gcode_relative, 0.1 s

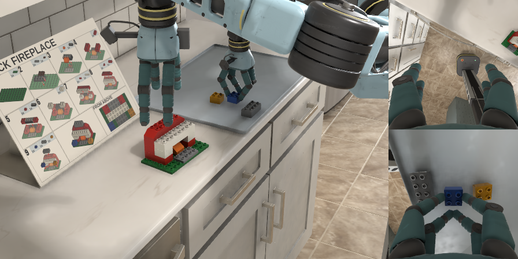R 334 -416 956, 0 0 -100, 87 -49 0, 26, tips 19 -21 131, 19 22 131, -19 5 131, -19 -6 131. L 452 289 1274, 0 0 -100, 0 -100 0, 112, tips 19 66 131, 19 -66 131, -19 -66 131, -19 66 131. Base. Camera 315 1206 1726, 8 -87 -48, -100 -8 -1

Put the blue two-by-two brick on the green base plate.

T1 G91 G1 X6.1 Y17.3 Z14.7 A-0.1 B0.1 C-2.9 S11.3
T2 G91 G1 X-0.3 Y-0.1 Z0.2
